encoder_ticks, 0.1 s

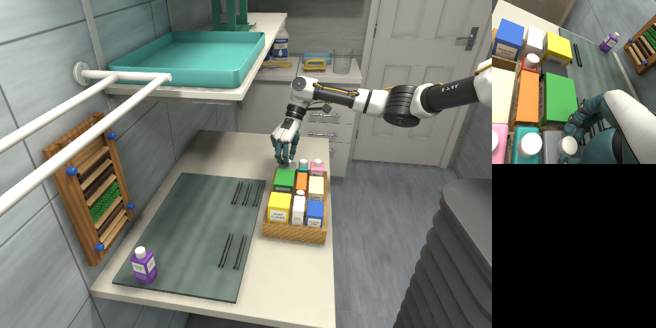R joints 23 52 65 85 -87 -72, 428 -507 113, -3 7 -100, 58 81 4, 24, tips 14 25 124, 24 64 125, 5 64 125, -10 43 56, -22 42 51. Torso joints 437. Base. Camera 490 442 696, 7 -84 -54, -100 -7 -2
2308,2635,2786,3016,1053,1230,24,14,25,124,24,64,125,5,64,125,-10,43,56,-22,42,51,437,0,0,2048

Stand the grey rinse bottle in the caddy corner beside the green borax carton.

2308,2635,2785,3016,1053,1230,30,15,24,124,24,69,125,6,70,125,-10,41,61,-21,40,56,437,0,0,2048
